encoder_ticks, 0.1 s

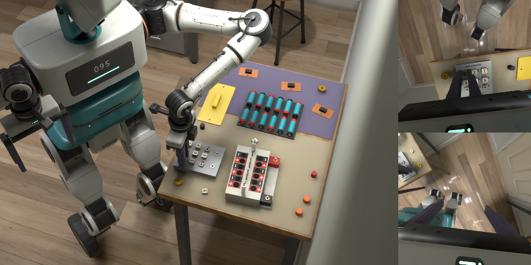R joints 128 63 -84 131 -49 107 -105, 259 -240 292, 0 0 -100, 0 -100 0, 128. L joints 102 35 -114 126 88 -71 -56, 336 121 41, 0 0 -100, -57 82 0, 17. Torso joints 348. Base. Camera 1114 -363 1384, -49 35 -80, 59 80 -2
3504,2768,1098,3538,1490,3269,856,128,3209,2447,756,3478,3053,1242,1409,17,348,0,0,2048

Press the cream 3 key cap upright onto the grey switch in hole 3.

3504,2768,1098,3538,1490,3269,856,128,3209,2447,757,3478,3055,1240,1410,0,349,0,0,2048
